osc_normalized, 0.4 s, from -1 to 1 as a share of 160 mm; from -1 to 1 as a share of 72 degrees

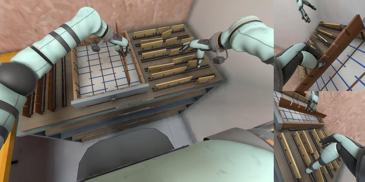R 402 -348 191, 0 0 -100, 91 42 0, 81, tips 13 -10 103, 18 89 104, 3 90 105. L 544 -87 142, 7 -5 -100, 11 99 -4, 0, tips 14 -34 104, 19 -46 106, 5 -46 106. Base. Camera 124 -22 587, 42 -15 -89, -27 -96 3

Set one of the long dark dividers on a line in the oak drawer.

[0.000, 0.002, 0.001, 0.000, 0.000, 0.000, -1.00, 0.000, 0.000, 0.000, 0.000, 0.000, 0.000, 0.000, 0.000, 0.000, 0.016, 0.029, -0.089, -0.049, 0.011, 0.038, 1.00, 0.000, 0.000, 0.000, 0.000, 0.000, 0.000, 0.000, 0.000, 0.000, 0.000, 0.000, 0.000]
